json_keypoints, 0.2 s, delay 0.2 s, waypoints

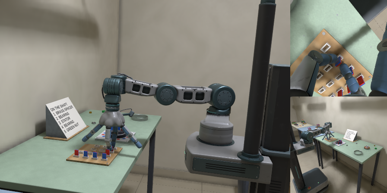R 495 81 40, 0 0 -100, -4 100 0, 15, tips 0 -17 157, 124 0 138, 0 17 158, -124 0 138. Base. Camera 106 1176 456, 22 -96 -16, -97 -23 5
{"arm": {"points": [494.2, 80.8, 160.1, 495.3, 63.6, 40.1, 494.0, 98.2, 40.1], "thumb": [0.0, -17.0, 157.5], "index": [123.8, 0.0, 138.4], "middle": [0.0, 16.6, 157.8], "ring": [-123.8, 0.0, 138.3]}, "base": [0.0, 0.0, 0.000]}

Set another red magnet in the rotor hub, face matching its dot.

{"arm": {"points": [494.2, 80.4, 159.5, 495.1, 70.1, 39.5, 494.6, 90.1, 39.5], "thumb": [0.0, -8.3, 157.6], "index": [124.1, 0.0, 138.0], "middle": [0.0, 6.8, 158.0], "ring": [-123.1, 0.0, 139.5]}, "base": [0.8, 0.0, 0.000]}
